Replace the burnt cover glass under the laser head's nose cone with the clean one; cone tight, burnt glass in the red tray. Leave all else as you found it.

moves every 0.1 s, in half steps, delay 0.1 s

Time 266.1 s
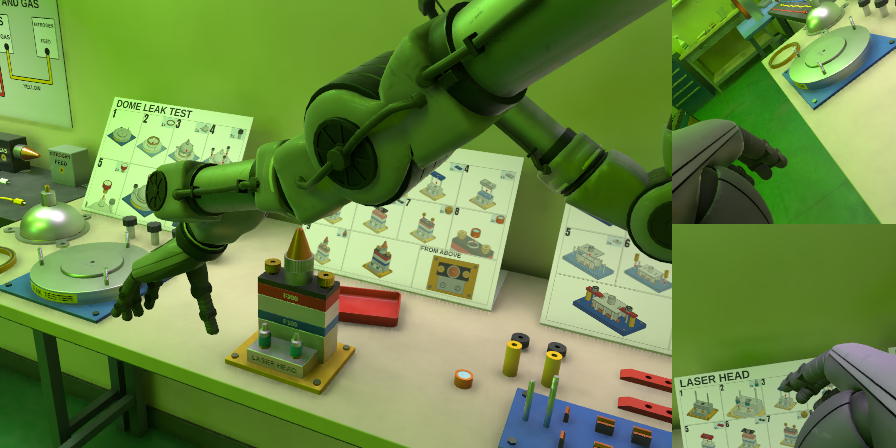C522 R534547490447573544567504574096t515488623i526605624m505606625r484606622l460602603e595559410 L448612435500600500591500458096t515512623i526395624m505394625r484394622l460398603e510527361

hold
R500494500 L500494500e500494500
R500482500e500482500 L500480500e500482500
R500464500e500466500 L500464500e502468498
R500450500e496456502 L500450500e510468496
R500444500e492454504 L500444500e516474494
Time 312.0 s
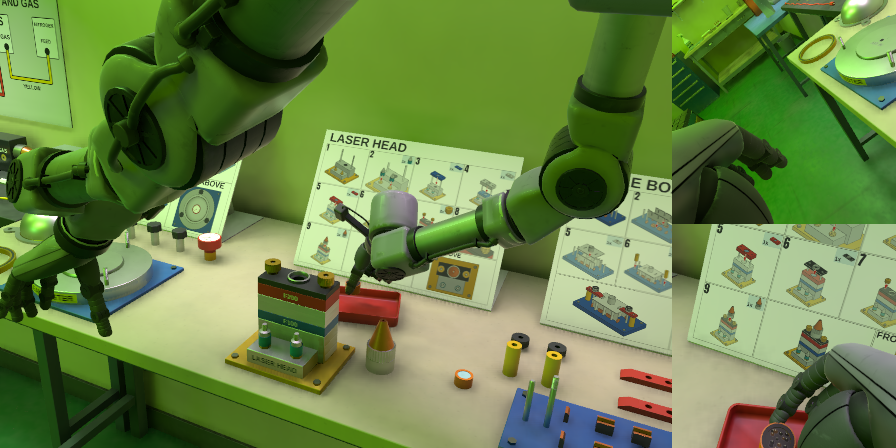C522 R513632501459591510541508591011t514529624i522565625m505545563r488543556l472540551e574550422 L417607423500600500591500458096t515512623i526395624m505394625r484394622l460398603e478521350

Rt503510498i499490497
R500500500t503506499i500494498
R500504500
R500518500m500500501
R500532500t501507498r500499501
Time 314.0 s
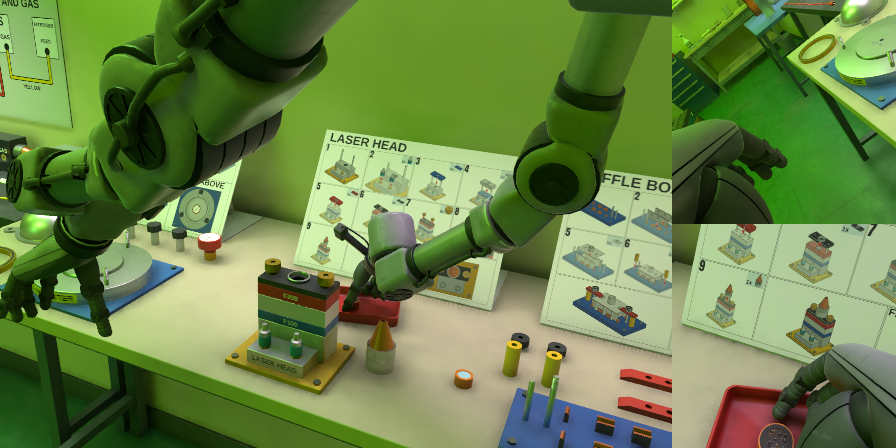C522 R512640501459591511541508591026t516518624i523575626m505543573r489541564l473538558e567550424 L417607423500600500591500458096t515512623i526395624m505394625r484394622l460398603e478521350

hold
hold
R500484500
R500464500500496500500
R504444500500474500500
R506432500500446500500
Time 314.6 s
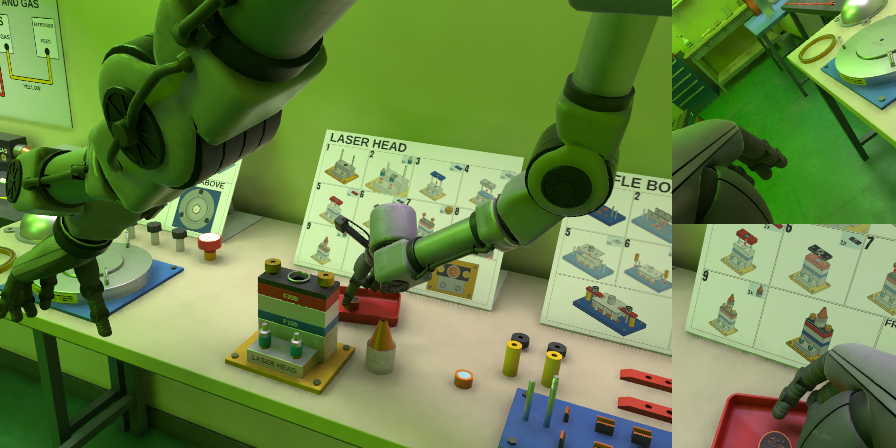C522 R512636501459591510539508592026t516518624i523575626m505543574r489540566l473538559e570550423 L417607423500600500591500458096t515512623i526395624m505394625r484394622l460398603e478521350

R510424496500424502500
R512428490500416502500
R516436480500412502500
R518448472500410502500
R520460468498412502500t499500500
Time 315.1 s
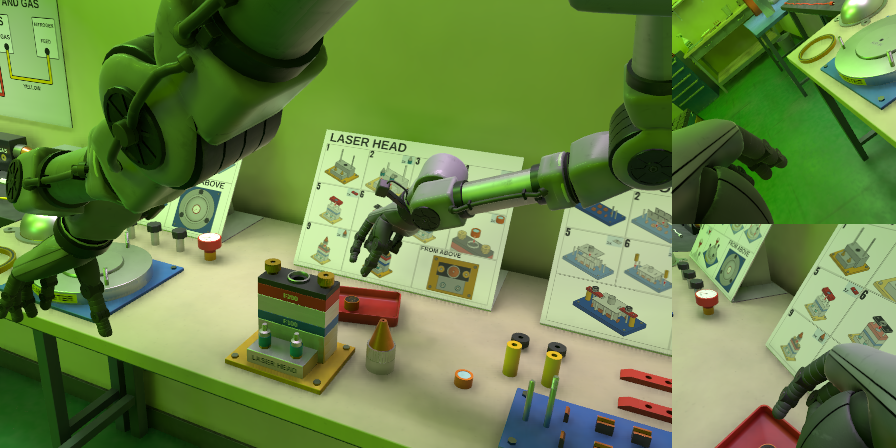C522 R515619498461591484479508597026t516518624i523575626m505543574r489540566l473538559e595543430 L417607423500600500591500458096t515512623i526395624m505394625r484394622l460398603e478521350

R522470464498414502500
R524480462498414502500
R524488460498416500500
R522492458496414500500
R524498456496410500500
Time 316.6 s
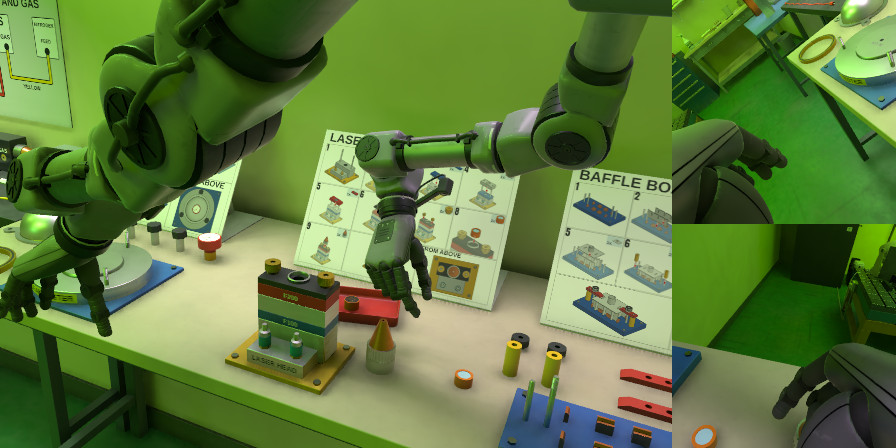C522 R537619462543589485453507412026t515518624i523575626m505543574r489540566l473538559e576542442 L417607423500600500591500458096t515512623i526395624m505394625r484394622l460398603e478521350

R532528444502408494500
R532530442500410496500
R536534438500410496500
R538536438502416496500
R532532446504430496500
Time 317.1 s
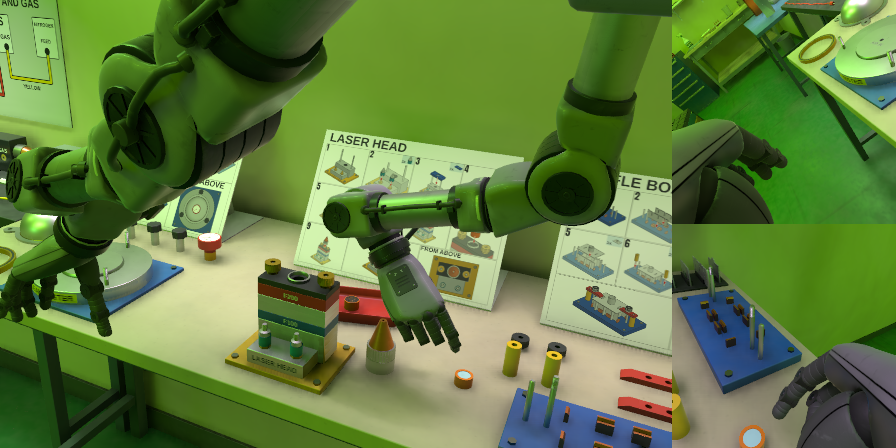C522 R545627449542589520529508405026t515518624i523575626m505543574r489540566l473538559e569551418 L417607423500600500591500458096t515512623i526395624m505394625r484394622l460398603e478521350

R526526458504446496500
R514514478502470498500
R504506492502488498500
hold
hold
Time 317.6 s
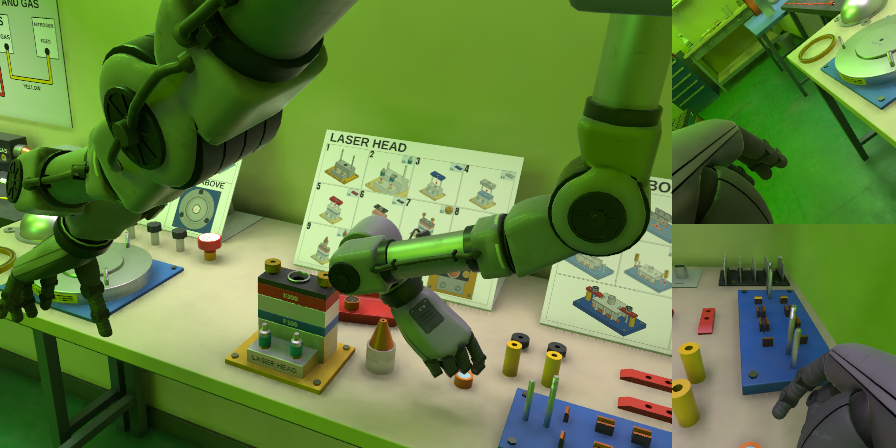C522 R549632443534588534558509419026t515518624i523575626m505543574r489540566l473538559e571553402 L417607423500600500591500458096t515512623i526395624m505394625r484394622l460398603e478521350

R506512504
R510526510
R514536516
R514540516t501502500i500498500
R512532512t500505500i499495500
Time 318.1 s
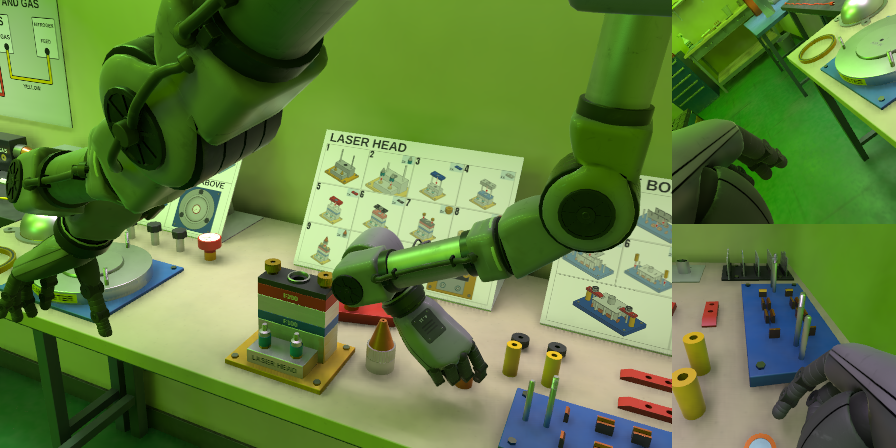C522 R551637445535587534558509419026t515518624i523575626m505543574r489540566l473538559e569553404 L417607423500600500591500458096t515512623i526395624m505394625r484394622l460398603e478521350

R508524508
R504512504t500505500i500495500
Rt500504500i499495500
Rt500504500i499495500
Rt500504500i499495500
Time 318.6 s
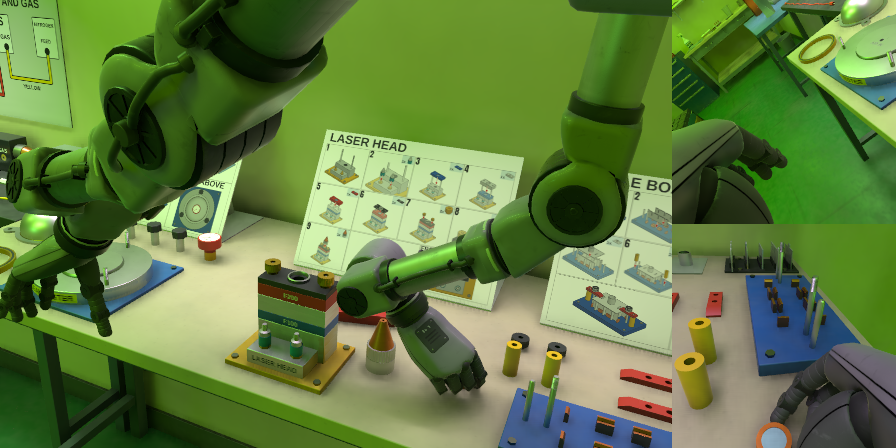C522 R553641447534587534558509419016t515524624i522568626m505543574r489540566l473538559e567553406 L417607423500600500591500458096t515512623i526395624m505394625r484394622l460398603e478521350

Rt500504500i499495500
Rt501504499i500496499
R500496500t501510497i499490496m500500498r500500498l500500498
R498484500500506500500t502516495i499484494m500500497r500500497
R496466502500514500500t502517495i499484494m500500497r500500497l500500497
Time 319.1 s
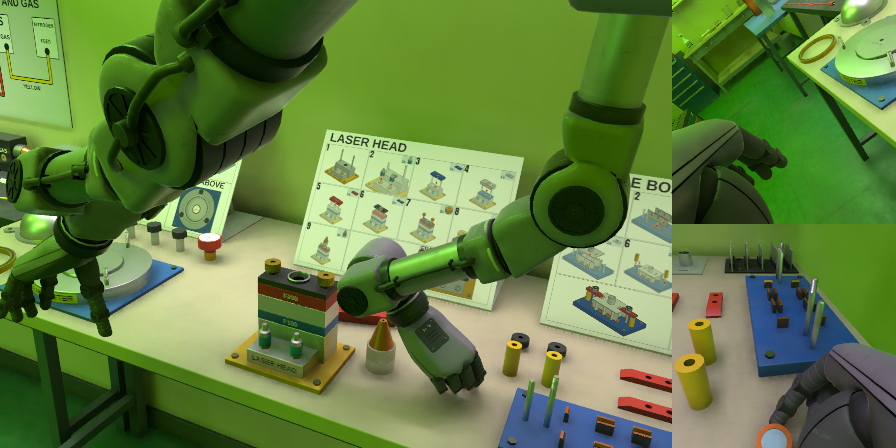C522 R553641446534587534558509419012t514527624i522564625m505543573r489540564l473538558e567553406 L417607423500600500591500458096t515512623i526395624m505394625r484394622l460398603e478521350

R484446508500540500500i499484494m500500497r500500497
R474432514500564500500m500500497r500500497l500500498
R462430520500580500500m500500497r500500497l500500498
R458436520498586500500m500500497r500501497l500500498
R454442522498592500500
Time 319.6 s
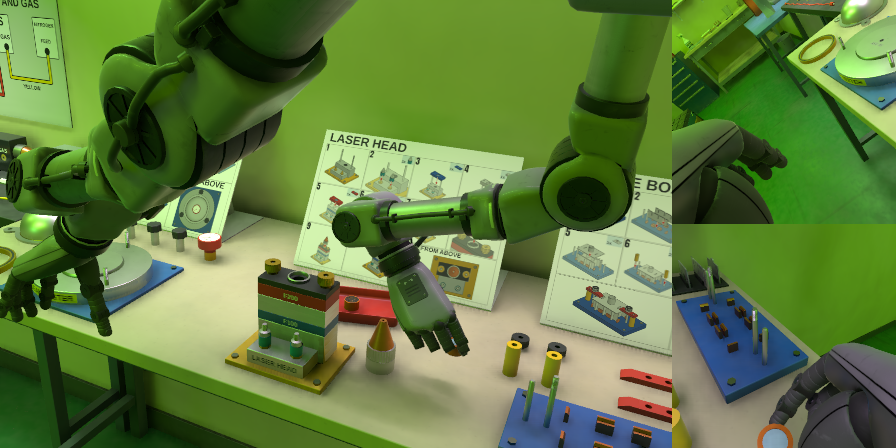C522 R547626448546587515514510401011t513528624i522563625m505543568r489540559l473538555e572552415 L417607423500600500591500458096t515512623i526395624m505394625r484394622l460398603e478521350

R454448522498590500500t504516496m500500497r500501498l500501498
R454452522498592500500
R456458520498592502500
R456460520498592502500m500501498r500501499l500501499
R456462520498592502500
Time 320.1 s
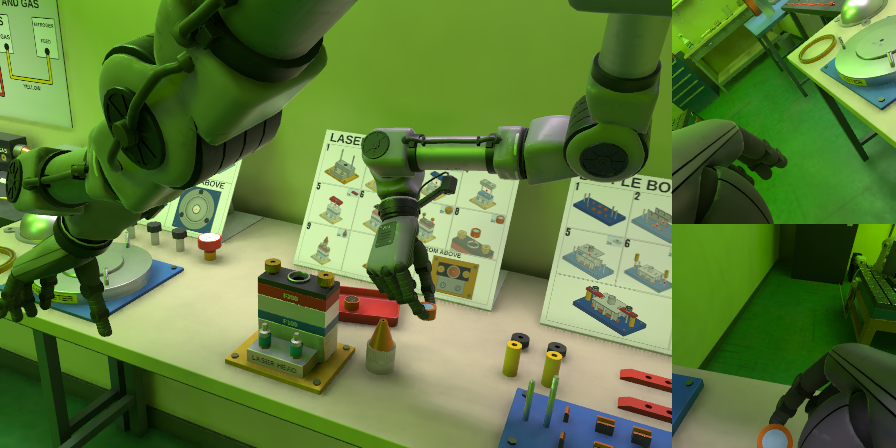C522 R535613452543588478439510421011t514527624i522563625m505543564r488542557l473539552e585544436 L417607423500600500591500458096t515512623i526395624m505394625r484394622l460398603e478521350

R456464520498592502500
R458466518498592502500
R458468518500592502500
R458470518500592502500
R456472516500590502500
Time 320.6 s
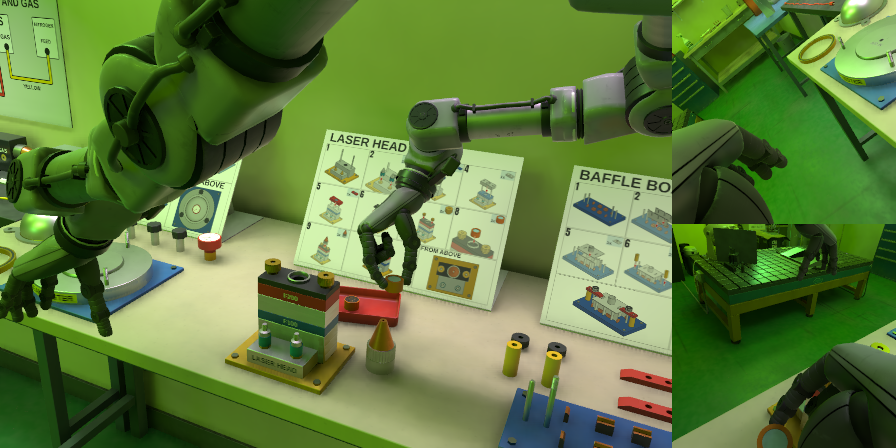C522 R524605455518588455402510481011t514527624i522563625m505544563r488542556l472540552e604531446 L417607423500600500591500458096t515512623i526395624m505394625r484394622l460398603e478521350

R454474516500590502500t505517496m500501500r500501499l500501499
R452474514500592502500
R448474514502592502500
R444476512502592502500
R438480514502592502500
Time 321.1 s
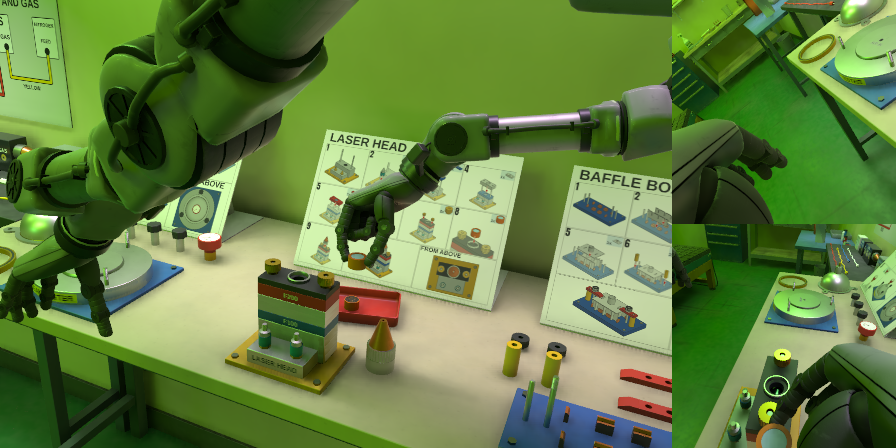C522 R510597460477588457422510562012t515527624i522563625m505545563r488543555l472540551e613532434 L417607423500600500591500458096t515512623i526395624m505394625r484394622l460398603e478521350

R436488514502592502500
R432496516502592502500
R436520514502588500500
R446542510502578500500
R466550502502552500500
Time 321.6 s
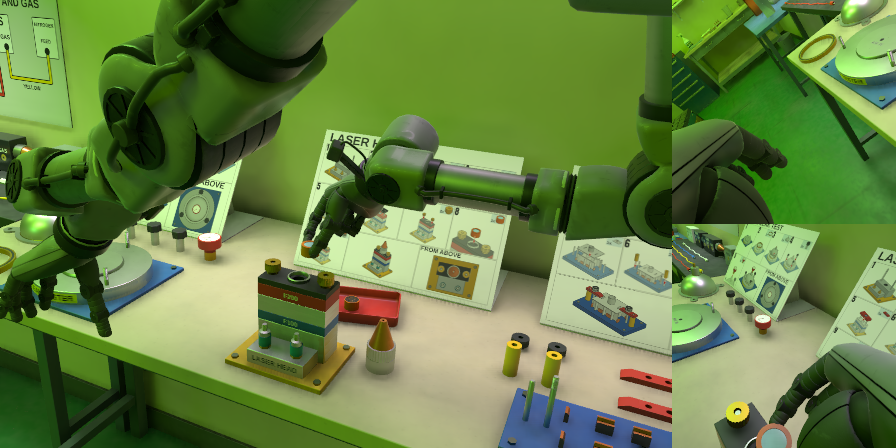C522 R493598465453587487490510599012t515527624i522563625m505545563r488543555l472540551e590551403 L417607423500600500591500458096t515512623i526395624m505394625r484394622l460398603e478521350

R486544498502524500500
R498526500
R500510500502502498500t503517495i499484495
hold
R500500500
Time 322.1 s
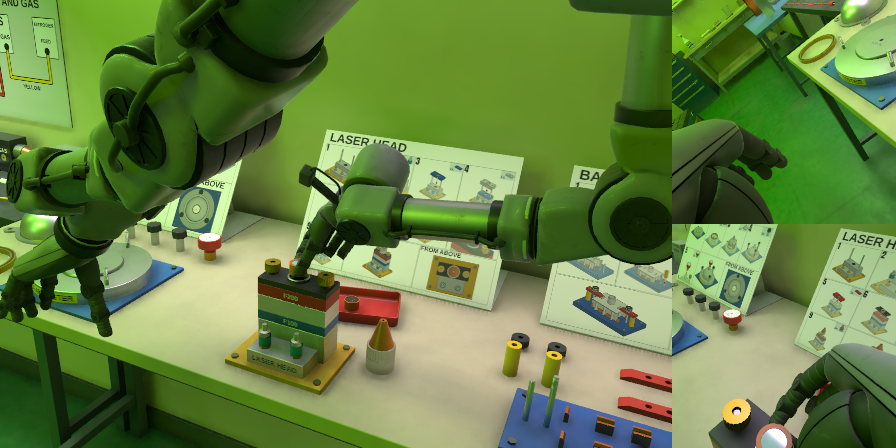C522 R490605465452588496507509599012t515527624i522564625m505545563r488543555l472540551e579553396 L417607423500600500591500458096t515512623i526395624m505394625r484394622l460398603e478521350

hold
R502502502
R502502504
hold
R500502502
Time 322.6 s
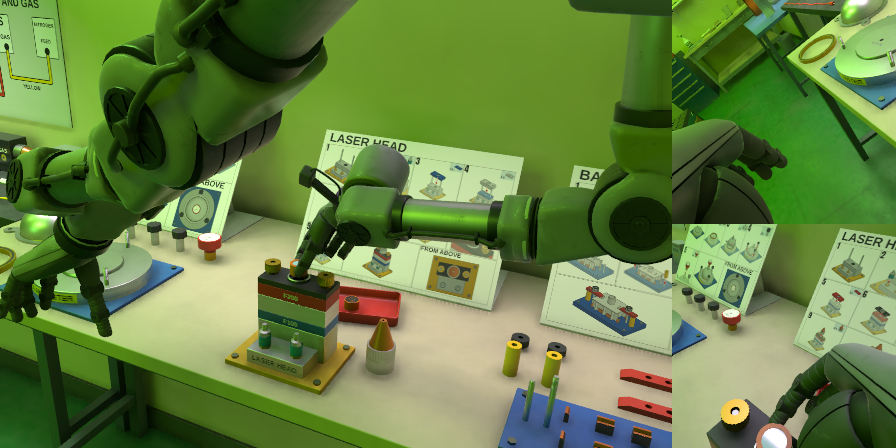C522 R490605465452588496507508599012t515528624i522564626m505545563r488543555l472540551e579553396 L417607423500600500591500458096t515512623i526395624m505394625r484394622l460398603e478521350

R500504500
R500506500
R500506500
R500506500
R500506500
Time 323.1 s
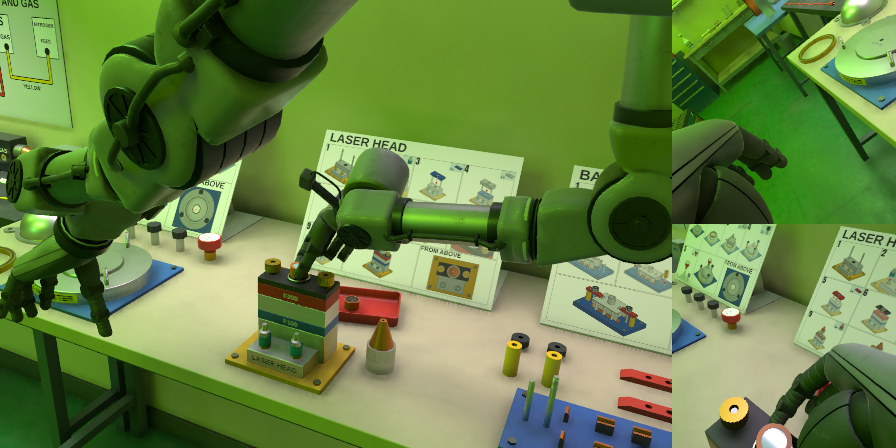C522 R490606465452588496507508599012t515528624i522564626m505545563r488543555l472540551e579553396 L417607423500600500591500458096t515512623i526395624m505394625r484394622l460398603e478521350

R500506500
R500506500
hold
R500502500
hold
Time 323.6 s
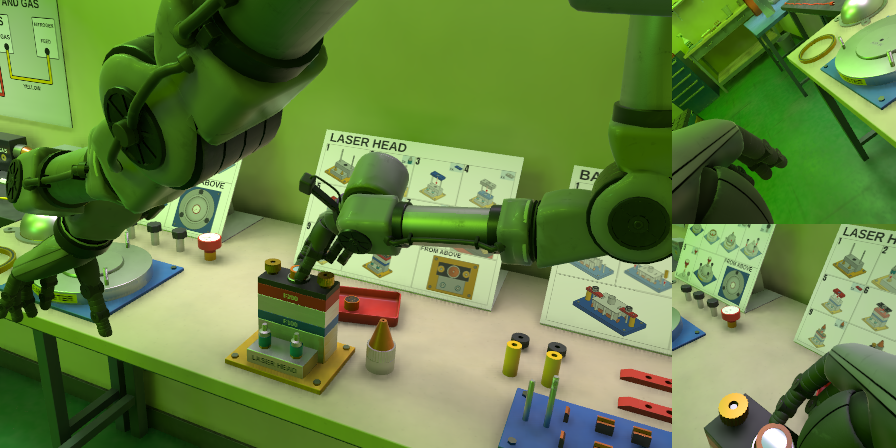C522 R490608465452588496507508599012t515528624i522564626m505545563r488543555l472540551e578553397 L417607423500600500591500458096t515512623i526395624m505394625r484394622l460398603e478521350

hold
Rt502512497i499487496
Rt501504499i500496499
Rt500499500i500501500
hold
Rt500499500
Ri500501500
Rt500497500i500503500
